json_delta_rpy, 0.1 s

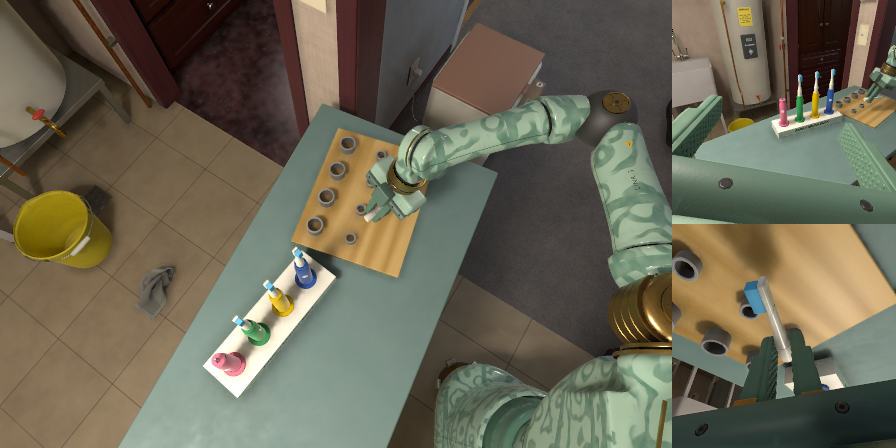R 472 -446 941, 35 17 -92, -67 73 -12, 14. L 427 233 1209, 60 -79 -7, -78 -57 -28, 110. Base. Camera 487 -94 1781, 7 -35 -93, -99 -11 -3

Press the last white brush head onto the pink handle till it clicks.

{"right": {"position": {"x": 4.0, "y": 9.1, "z": 9.8}, "rotation": {"roll": -2.7, "pitch": -1.0, "yaw": 2.7}, "grip": 0.00}}
